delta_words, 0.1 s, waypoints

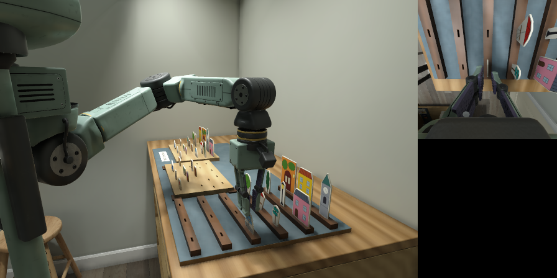R 89 277 536, -1 100 0, 96 1 27, 16. Base. Camera 369, 0 23 97, 100 1 0

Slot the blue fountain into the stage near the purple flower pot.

R down 6 cw 1 B500500500
